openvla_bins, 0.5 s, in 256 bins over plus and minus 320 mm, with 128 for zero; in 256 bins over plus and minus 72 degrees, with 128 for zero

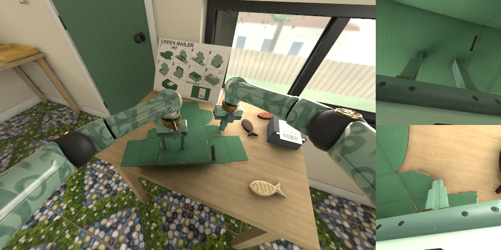R 160 13 662, -7 69 72, 100 1 8, 0. L -58 90 596, 1 81 59, -100 4 -4, 59. Base. Head 0 46. Camera 505, 0 -70 -72

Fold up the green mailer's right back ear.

122 122 122 127 108 147 0 128 128 128 128 128 128 138 128 128 128 128 128
